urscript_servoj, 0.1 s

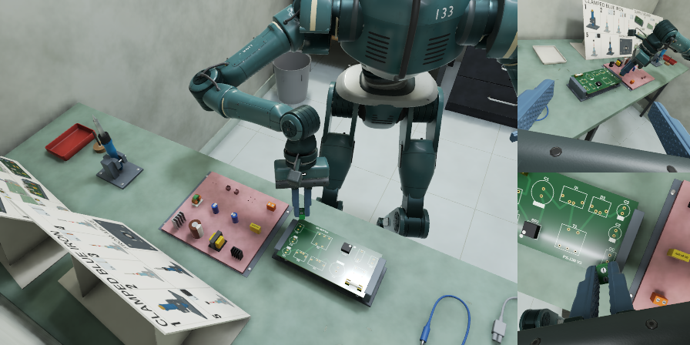R joints 60 50 -62 116 -119 89 46, 471 -197 871, 31 6 -95, 22 -98 1, 12. L joints 19 28 20 118 -82 91 -29, 424 218 1039, 37 -90 -24, -91 -40 10, 110. Torso joints 336. Base. Camera 970 -136 1562, -64 -19 -74, -20 98 -8
servoj([1.0461, 0.8679, -1.0805, 2.0207, -2.0850, 1.5594, 0.7959]) # right
rq_move(227) # right
servoj([0.3235, 0.4871, 0.3544, 2.0682, -1.4299, 1.5824, -0.5143]) # left
rq_move(0) # left
set_torso([0.336])
set_base([0.000, 0.000, 0.0000])

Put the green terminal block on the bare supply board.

servoj([1.0889, 0.6684, -1.1162, 1.9140, -2.1793, 1.6678, 1.0321]) # right
rq_move(255) # right
servoj([0.3230, 0.4867, 0.3552, 2.0680, -1.4289, 1.5826, -0.5149]) # left
